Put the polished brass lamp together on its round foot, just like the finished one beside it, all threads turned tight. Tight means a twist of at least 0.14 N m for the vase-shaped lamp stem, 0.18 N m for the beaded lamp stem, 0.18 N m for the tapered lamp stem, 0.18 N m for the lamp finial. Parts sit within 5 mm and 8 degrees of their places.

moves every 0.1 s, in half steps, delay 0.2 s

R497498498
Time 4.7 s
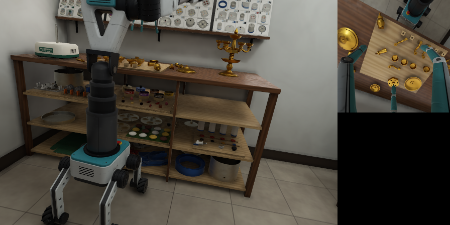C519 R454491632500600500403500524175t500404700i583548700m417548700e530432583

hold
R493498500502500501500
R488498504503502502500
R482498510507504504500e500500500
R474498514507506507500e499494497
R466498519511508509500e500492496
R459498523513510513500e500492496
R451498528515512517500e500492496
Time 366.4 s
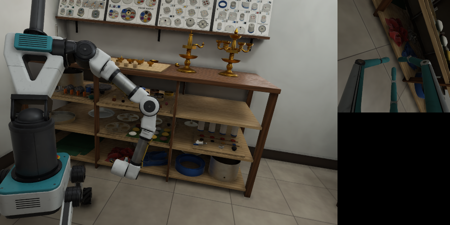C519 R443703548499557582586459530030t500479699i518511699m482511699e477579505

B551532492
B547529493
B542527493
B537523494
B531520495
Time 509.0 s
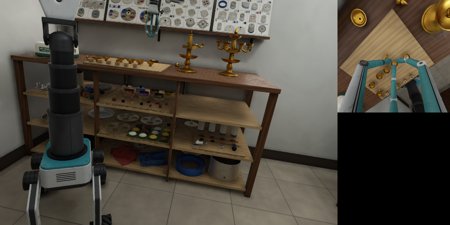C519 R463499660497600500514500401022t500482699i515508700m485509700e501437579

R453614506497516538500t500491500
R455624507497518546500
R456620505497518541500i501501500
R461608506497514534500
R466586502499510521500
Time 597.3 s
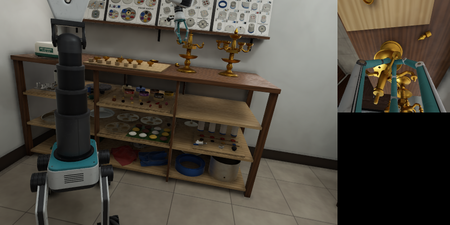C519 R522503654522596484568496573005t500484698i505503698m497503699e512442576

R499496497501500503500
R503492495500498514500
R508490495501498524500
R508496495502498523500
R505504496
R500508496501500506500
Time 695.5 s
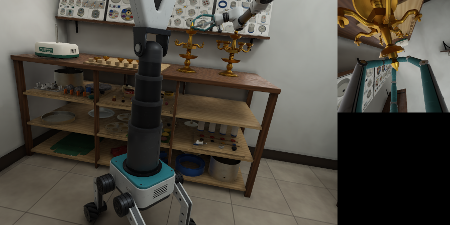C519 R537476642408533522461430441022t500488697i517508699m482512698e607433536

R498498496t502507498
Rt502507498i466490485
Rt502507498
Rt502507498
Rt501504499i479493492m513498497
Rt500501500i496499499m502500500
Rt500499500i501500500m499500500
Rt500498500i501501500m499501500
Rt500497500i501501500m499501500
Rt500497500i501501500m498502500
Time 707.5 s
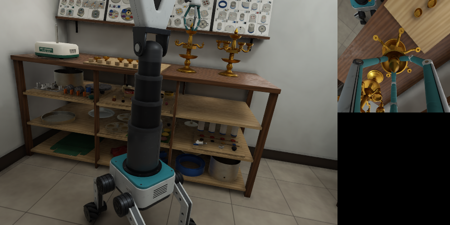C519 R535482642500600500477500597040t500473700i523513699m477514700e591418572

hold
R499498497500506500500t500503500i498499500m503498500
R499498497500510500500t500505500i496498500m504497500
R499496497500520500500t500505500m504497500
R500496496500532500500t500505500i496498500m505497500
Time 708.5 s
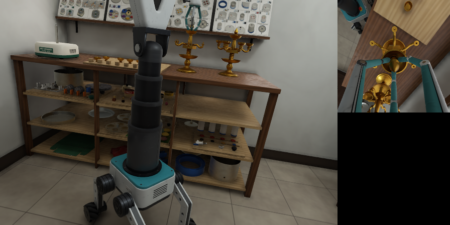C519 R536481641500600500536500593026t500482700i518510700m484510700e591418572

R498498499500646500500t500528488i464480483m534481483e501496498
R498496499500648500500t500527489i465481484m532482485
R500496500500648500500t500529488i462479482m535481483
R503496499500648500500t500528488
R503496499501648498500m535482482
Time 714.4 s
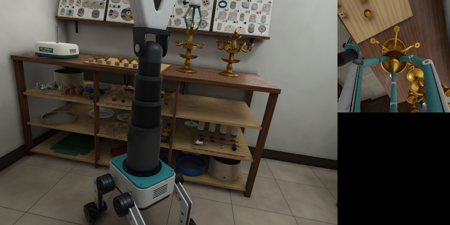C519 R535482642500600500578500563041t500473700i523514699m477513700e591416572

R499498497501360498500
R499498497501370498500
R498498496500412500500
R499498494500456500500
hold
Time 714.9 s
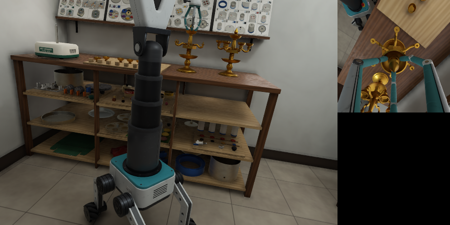C519 R535482642500600500482500598041t500473700i523514699m477513700e591419572

hold
R499496497
R499496497500502500500t500504500i498498501m503498500
R499496497500506500500t500506500i497498500m505498500
R499496497500510500500t500506500i496497500m505498500
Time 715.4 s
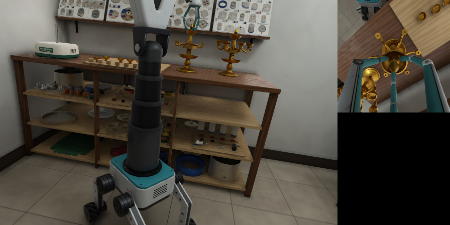C519 R535482641500600500476500597040t500474700i523513699m477513700e592419572

R499496497500520500500t500506500i495497500m505498500
R499498497500536500500t500506500m504497500
R499498497500574500500t500506500i496498500m504497500
R499498497500610500500t500502499i498499499m501499499
R499496497500636500500t500513495i483491494m515491494e498494499
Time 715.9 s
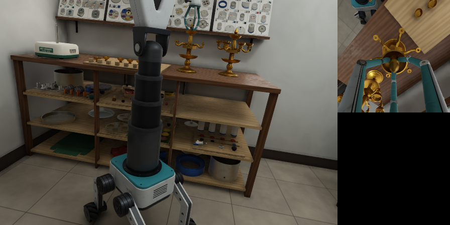C519 R536482641500600500499500600026t500482700i518510700m484510700e591418572

R499498497500644500500t500523491i470484487m527484488
R499496497500648500500i471485488m526485489
R499496497500648500500t500523491i470484487m527485488e500498500
R501496498500648500500t500526490i466482484m530484486
R501496498500648500500t500528489i463480482m533482484
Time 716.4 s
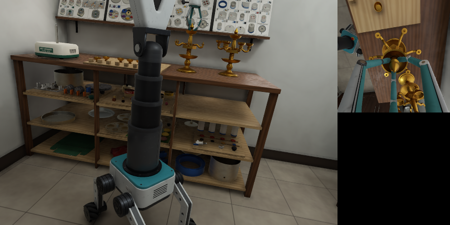C519 R535482641500600500592500540022t500484699i517509699m486508699e591416572

R501496498500648500500t500529488i461479481m535481483
R501496498500648500500m535482483
R502496497500648500500
R502496497500648500500e498492499
R503496495498648499500
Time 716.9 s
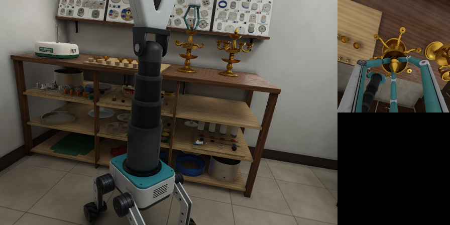C519 R535482642499600500576501435021t500484699i517509699m486508699e591414571

R503496495498648499500
R503496495498648499500
R502496494500646500500m536483482
R503496492500646500500e496480495
R503496492500648500500e498486496
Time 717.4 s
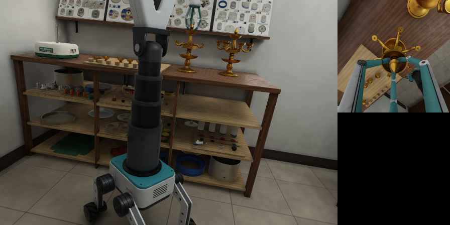C519 R535482642500600500485500401021t500484698i516509699m485508699e590410571

R501496491498648499500
R500496493498648499500i462478480m537484482
R500496493498648499500
R498496492500648500500
R498496492500646500500
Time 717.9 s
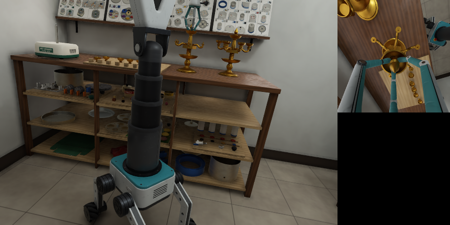C519 R536482642500600500402500481021t500484698i517509699m486509699e589405570

R498496492500638500500e493478496
R497496493499608502500
R497496493500570500500
R496494495500534500500
R496494495500514500500
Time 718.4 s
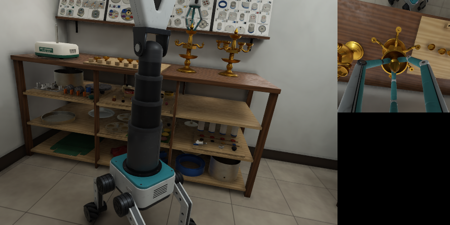C519 R536482642500600500420500560021t500485698i517509699m486509699e587400568

hold
hold
hold
R496496495500496500500t500525491i465480483m533485485
R496496495500494500500t500511496i484491494m516493494
R496496495500486500500t500499500i500500501m500500501
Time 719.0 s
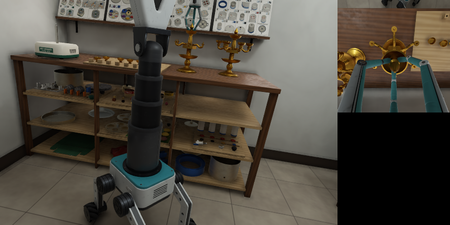C519 R536482642500600500422500563021t500484698i517509699m486509699e587399568

R496496495500472500500i501500500m499501500
R496496495500434500500t500499500i502501500m499501500
R498496496500396500500t500499499i502501499m500502499
R499496497500370500500t500497500i503502500m499502500
R499496497500362500500t500492500i505503500m496504499
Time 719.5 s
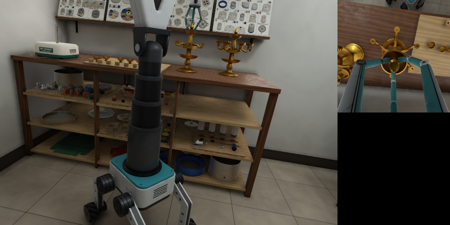C519 R535482641500600500409500541027t500481699i518510700m481509700e588401569

R499498497500360500500t500492501m494503500e509536508
R499498497500360500500t500495501m496502500
R501498498502360501500
R499498497502360501500
R500496496503360499500
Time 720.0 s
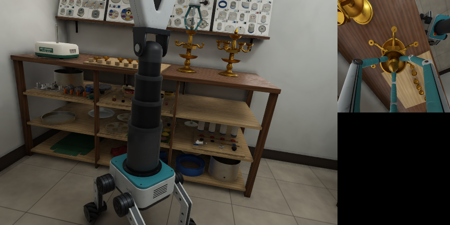C519 R535482642500600500419500442041t500473699i523513699m477513699e590407570

R500496496501360498500e505526508
R499496497501360498500
R499498497500360500500
R499498497500360500500
R500498496500360500500
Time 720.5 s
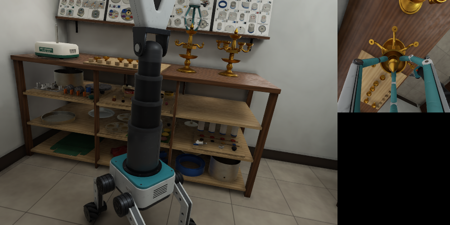C519 R536482642500600500521500402041t500473700i523513699m477513699e591412571

R499498497502360501500
R499498497502360501500e503518502
R499496497502360501500
R499496497500360500500
R499496497500360500500
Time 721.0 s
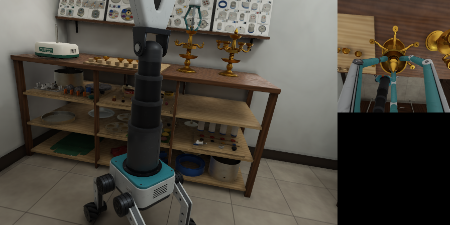C519 R536482642500600500592500461041t500473700i523513699m477513699e591415571

R498496496500360500500
R498498496502360501500e501512503
R499498497502360501500
R499498497502360501500
R500496496501360498500
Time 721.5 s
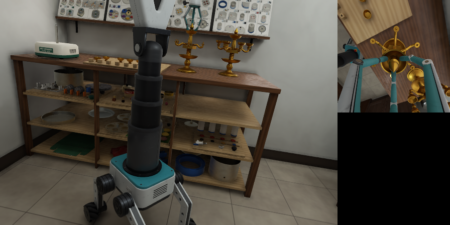C519 R535482642500600500572500570041t500473700i523513699m477513699e591417572

R500496496501360498500
R499496497500368500500e498512506
R499498497500408500500
R499498497500452500500
hold
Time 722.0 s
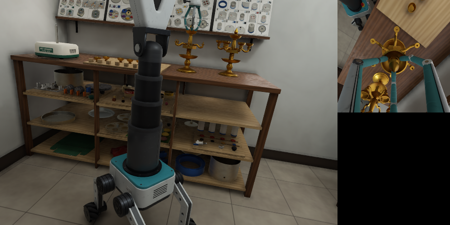C519 R535482642500600500482500598041t500473700i523513699m477513699e591419572

hold
hold
R499496497500506500500t500503500i498499500m502499500
R499496497500510500500t500505500i496498500m504498500
R499496497500518500500t500505500i496498500
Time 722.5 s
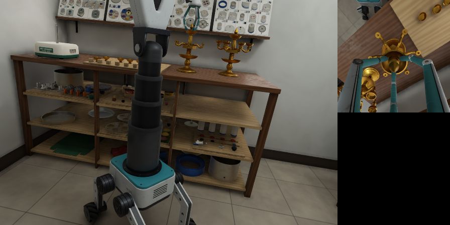C519 R536482642500600500476500597040t500474700i523513699m477513699e591419572

R499498497500532500500t500505500i496498500m504498500
R499498497500570500500t500505500i496498500m504498500
R500496496500608500500t500505500i496498500m504498500e501498498
R499496494500636500500t500501500i496498500m504498500
R499498497500646500500t500499500i500501500m499500500
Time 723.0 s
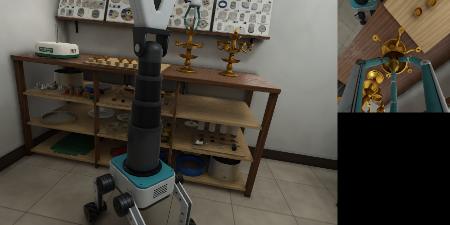C519 R536482642500600500504500600027t500480700i518510699m483510699e591418572

R499498497500648500500t500512496i486492495m513491495
R499498497500648500500t500524491i473485488m526483488
R499496497500646500500t500533486i463479481m536479481e498492499
R499496497500646500500t500528489i466483484m531480484
R502496497500648500500t500529488i463482482m534477482
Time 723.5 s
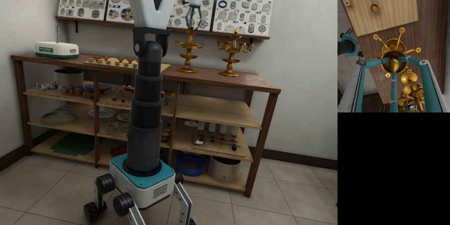C519 R535482642500600500595500532022t500483699i517507699m486510699e591416572

R502496497500648500500i462483482m533476482e499492497
R502496497500648500500
R502496497500648500500i462484482m533476482
R502494497500648500500
R500494496500648500500e498490499
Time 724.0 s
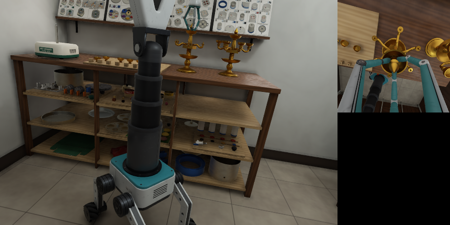C519 R535482642499600500570500429022t500483698i516507699m486510698e591413571

R500496496500648500500
R502496494500642500500
R502494494498620499500
R499494494498596499500
R499496494500578500500i463485483m534476482
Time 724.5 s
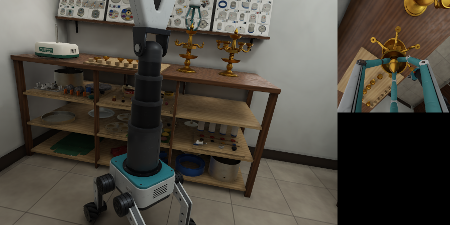C519 R535483642499600500479500402022t500483698i516507699m486510698e590410570

R499494494500570500500
R499494494500568500500e499500502
R499494494500568500500t500526490i466486485m530477484
R499496494500570500500t500529489i463484483m534476482
R499494494500570500500t500525491i466486485m531477484
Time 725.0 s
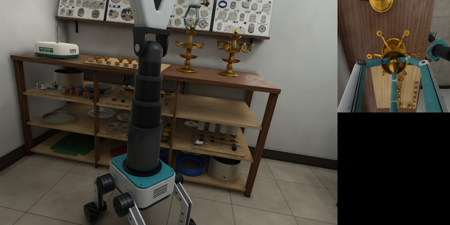C519 R536483642500600500428500430022t500483698i516508699m485509699e590408570

R498496496500568500500t500520494i474490490m524482489
R498496496500568500500t500523492i471487488m528481487
R498496496500568500500t500520493i474489490m526482488
R499496497500568500500
R499496497500568500500i475489490e497496501
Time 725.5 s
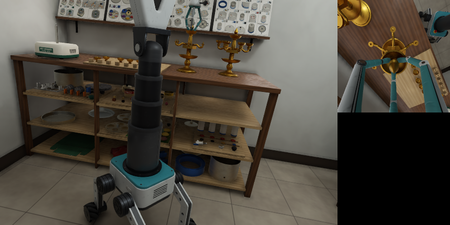C519 R536482642500600500403500476022t500483699i515509699m484509699e589405569

R499496497500568500500
R499496497500570500500
R499496497500570500500
R499496497500568500500
R499496497500564500500
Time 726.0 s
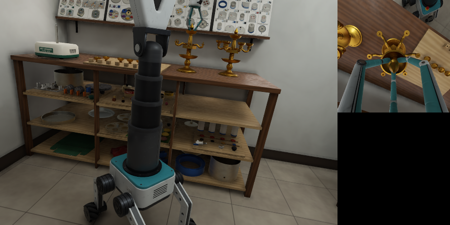C519 R536483642500600500404500528022t500483699i515509699m484509699e588402569

R499496497500548500500
R499496497500530500500
R499496497500514500500
Rm526483488
hold
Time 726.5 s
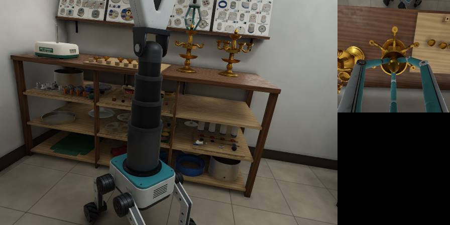C519 R535483641500600500421500562022t500483699i515509699m484509699e587399568

hold
R499496497500498500500t500510497i487494495m514491495
R499496497500494500500t500499500i499500500m500499500
R499496497500486500500i501500500m499500500
R499496497500474500500t500499500i501501500m499501500
R499496497500444500500t500499500i501501500m499501500e508524505
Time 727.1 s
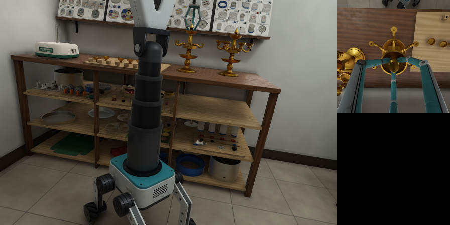C519 R535482642500600500421500561025t500481699i516509699m483509699e587399569

R499496497500412500500t500498500i502501500m498502500
R499498497500390500500t500493500i506503500m495503500
R499498497500382500500t500494500m495503500
R499498494500382500500
R499496497502382501500m499501500
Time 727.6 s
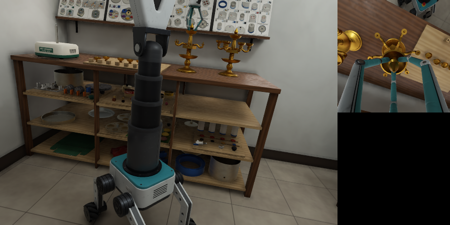C519 R535482642500600500401500510035t500476699i521512699m479512699e589404569

R500496496502380501500e506526506
R500498496500380500500
R498498496501380498500
R499498497501388498500
R499496497502420501500
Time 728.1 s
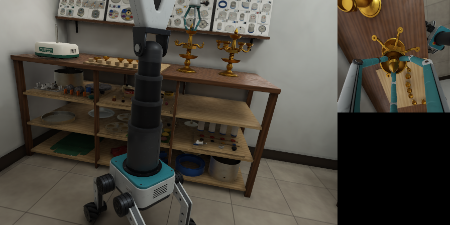C519 R535482642499600500431499428040t500473699i522513699m477513699e590409570

Ri502501501
R499496497500488500500
hold
hold
hold
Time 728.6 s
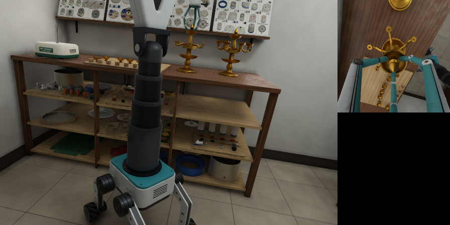C519 R535482642500600500468500405040t500473699i523513700m477513699e590410571

R500498496502504501500t500504500i496497500m504498500
R500498496502510501500
R500496496500518500500t500504500i495497500m504498500
R498496496500528500500t500504500i495497500m504498500e500506504
R497498498500544500500t500504500i495498500m504498500
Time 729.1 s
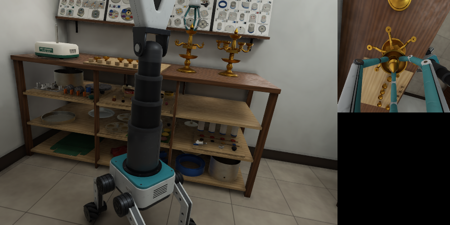C519 R536482641500600500464500407031t500477699i519511700m481511699e590409570

R498498499500558500500t500504500i495497500m504498500
R500498496500566500500t500499500i499500499m504497500
R500496496500568500500t500505499i491496497m507495498
R499496497500568500500t500517494i477489491m521487491
R499496497500568500500t500528489i464481483m533480483
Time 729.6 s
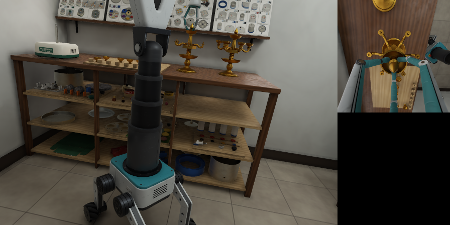C519 R535482641500600500429500430026t500480699i517508700m484510700e590408570

R499496497500568500500t500529488i462480480m537478480
R499496497500568500500t500527489m536477481e497496501
R499494497500568500500i461482481m534475481
R499494497500568500500i460483481
R499494497500570500500i460485481
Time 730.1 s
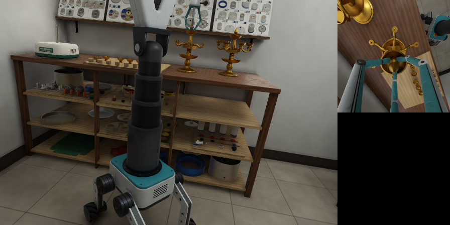C519 R535483642500600500405500469021t500483698i516505699m487512699e589406570

R499494497500570500500
R499494497500570500500t500526490i459486481m532473482e497494501
R499494497500570500500
R499494497501576498500
R499494497501578498500i458487480m531472481
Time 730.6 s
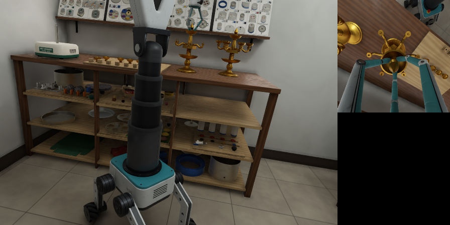C519 R535483642500600500402500521021t500483698i516505699m487512699e588403569

R498494496500560500500i457489481m530471482
R499494494500536500500i455492481m527468482
R500496496500482500500i454494480m526467482
Ri454495480m526465482
R499496497
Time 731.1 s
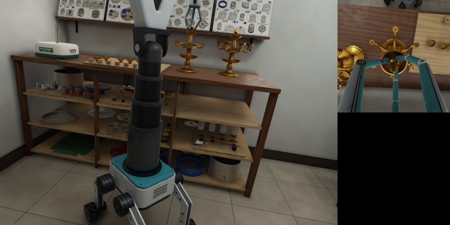C519 R535483642500600500418500557022t500483698i517502699m490514699e587400569

hold
Ri455494480m527466481
R501496498500508500500
R501496498500522500500i454496480m527465481
R501496498500526500500
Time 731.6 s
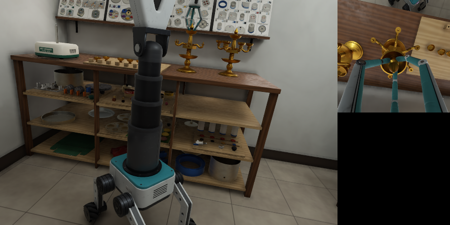C519 R535483641500600500413500549021t500483698i516504699m487513699e587401569

hold
R501496498501510498500t501525490i453498480m526463481
hold
hold
Rt501525491i453499480m525462481
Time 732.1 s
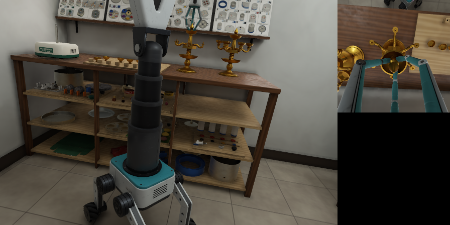C519 R535483641500600500419500558021t500483698i516504699m488513699e587400569

Rt501524491i455497481m527465481
R501496498t500512496i480495493m515486493
Rt500499500i500500501m500500501
Ri501501500m499500500
Rt500498500i500502500m497500500
Ri500502499
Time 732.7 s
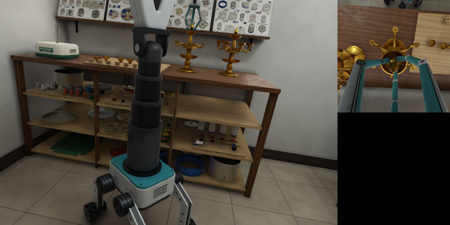C519 R535482642500600500419500559025t500482698i519504700m488514700e587400569

Rt500497500i501503500m497501500
Rt500490501i507509500m490503500
Rt500484501i513514499m485505500
Rt500486501i512511500m486504500
Rm488503501
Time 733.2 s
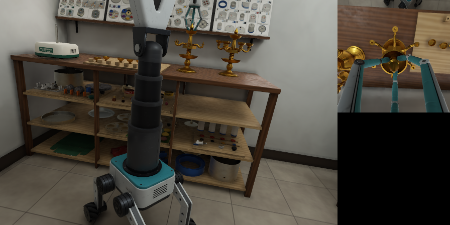C519 R536482642501600500419501559042t500472699i525512699m479516699e587400569

Rt500492501i509507502m488504501
Rt500491501i509507502m488504501
Rt500490502i510508502m487504502
Rt500489502i511508502m487505502
Rt500488502i512509502m486505502
Rt500488501i513510502m486506502
Rt500487501m485507502
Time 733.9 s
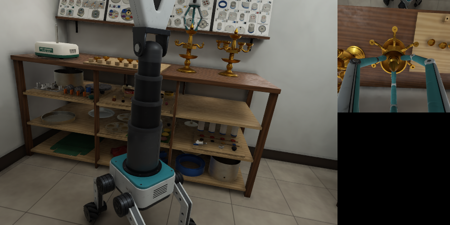C519 R535481642500600500419500559051t500467699i527516698m472515698e587399569

Rt500486501i514511502m484508502
Rt500485502i515511503m483508503
Rt500485502i516511503m483509503
Rt500484502i517512503m483509503
Rm483510502
Rt500484501i517511502m483510502
Ri518511502
Rt500483501i518512502m482511502
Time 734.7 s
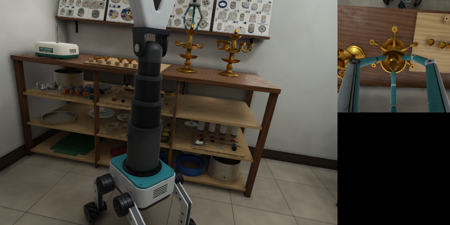C519 R535481642500600501420500559056t500465699i529517699m470516699e587399569

Ri519512502
R502506497t500483502
R502500497t500482502i519512502m481512502
R500490496i520512502
R499478497t500493500
R493458496t500511499m509495499
R494440494t500514499i502500500m515491499e499496497
